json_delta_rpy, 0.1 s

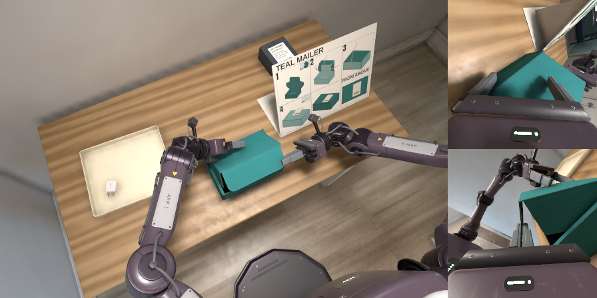R 490 -110 154, -1 100 0, 60 0 -80, 2. L 630 19 106, 1 -75 -67, -44 -60 67, 110. Base. Camera 296 206 1025, 34 -17 -93, -45 -90 0

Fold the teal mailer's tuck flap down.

{"right": {"position": {"x": -2.2, "y": -0.1, "z": 3.0}, "rotation": {"roll": 0.0, "pitch": 4.0, "yaw": 0.0}, "grip": 0.03}}
